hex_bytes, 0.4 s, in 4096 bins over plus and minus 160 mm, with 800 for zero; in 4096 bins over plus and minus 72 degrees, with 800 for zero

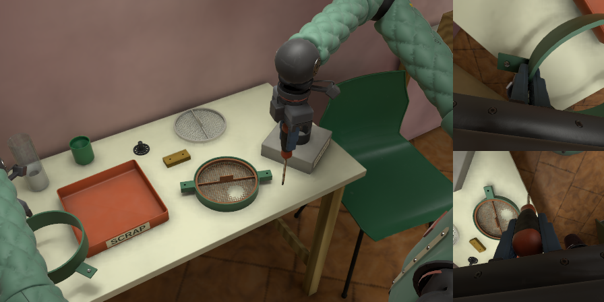R 136 654 733, 0 100 0, 30 0 -95, 28. L -508 846 618, 1 100 1, 89 0 -45, 4. Camera 940, 0 68 73, 100 1 0

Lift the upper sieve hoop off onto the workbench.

7FC7FF803800800800FFF71E74AA9E804809871FFF
